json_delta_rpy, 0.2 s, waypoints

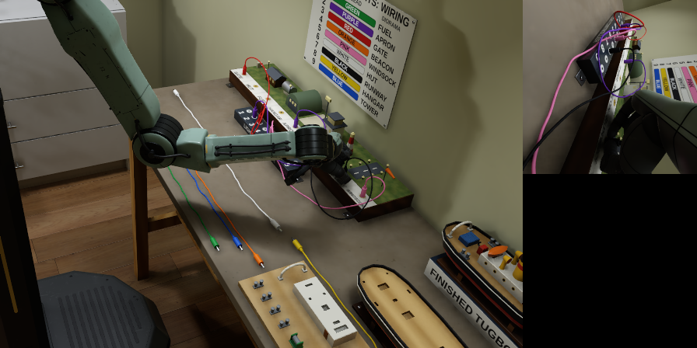R 697 -225 48, 66 -22 -72, 29 96 -2, 0, tips 20 42 128, 24 68 132, 8 54 76, -13 52 68. Base. Camera -91 -1141 916, 41 69 -60, 89 -44 10

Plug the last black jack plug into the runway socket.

{"arm": {"position": {"x": -6.7, "y": 1.4, "z": 8.8}, "rotation": {"roll": -0.2, "pitch": 0.0, "yaw": 0.0}, "thumb": {"thumb_x": 0.1, "thumb_y": -1.0, "thumb_z": 0.0}, "index": {"index_x": 0.2, "index_y": 0.6, "index_z": -0.5}, "middle": {"middle_x": 0.0, "middle_y": 0.0, "middle_z": -0.1}, "ring": {"ring_x": 0.0, "ring_y": 0.1, "ring_z": 0.0}}, "base": {"forward": -0.1, "left": 0.0, "turn_left": 0.0}}
